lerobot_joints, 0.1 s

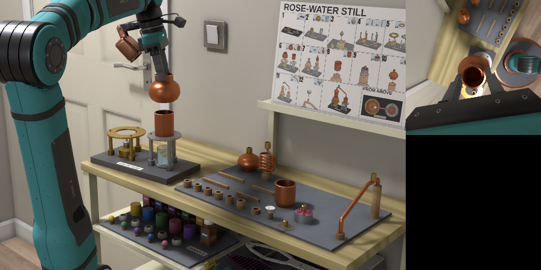R joints -34 -17 103 -12 91 -102, 440 202 280, 15 -15 -98, -70 -71 0, 50. Camera -443 -1133 598, 58 76 -29, 80 -61 0
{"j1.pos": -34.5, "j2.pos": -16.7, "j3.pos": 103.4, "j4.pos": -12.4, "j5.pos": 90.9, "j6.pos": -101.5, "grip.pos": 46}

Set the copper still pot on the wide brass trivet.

{"j1.pos": -43.1, "j2.pos": -15.4, "j3.pos": 104.1, "j4.pos": -12.1, "j5.pos": 90.7, "j6.pos": -92.8, "grip.pos": 36}
